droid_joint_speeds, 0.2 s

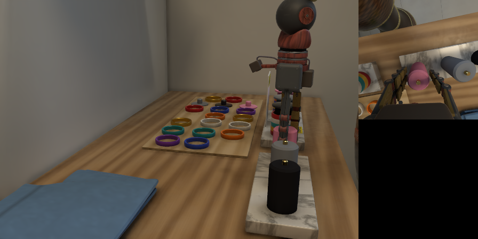R joints -25 10 43 109 -1 18 -140, 410 176 89, 1 0 -100, 24 97 0, 67. Torso joints 314. Base. Camera 505 1030 372, 17 -95 -27, -98 -18 -1

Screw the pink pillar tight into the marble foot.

[0.00, 0.00, 0.00, -0.01, 0.00, 0.01, 0.00, 0.65, 0.000, 0.000, 0.000, 0.00]
